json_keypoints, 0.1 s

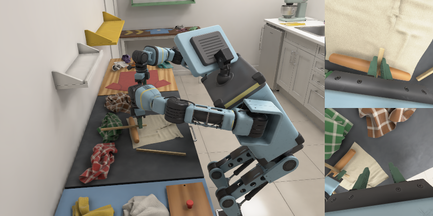R 563 -272 961, -1 -2 -100, -34 -94 2, 55. L 589 -64 840, -1 0 -100, -24 97 0, 11. Base. Camera 517 1195 1600, -4 -88 -46, -100 7 -4
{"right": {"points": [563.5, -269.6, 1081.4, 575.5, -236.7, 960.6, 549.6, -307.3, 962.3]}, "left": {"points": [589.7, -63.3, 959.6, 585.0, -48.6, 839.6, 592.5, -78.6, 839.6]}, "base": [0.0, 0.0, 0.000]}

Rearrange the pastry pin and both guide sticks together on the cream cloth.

{"right": {"points": [563.6, -269.7, 1081.4, 575.5, -236.8, 960.6, 549.6, -307.4, 962.3]}, "left": {"points": [589.5, -63.6, 958.9, 585.2, -50.7, 838.9, 591.8, -77.1, 839.0]}, "base": [0.1, 0.1, 0.000]}
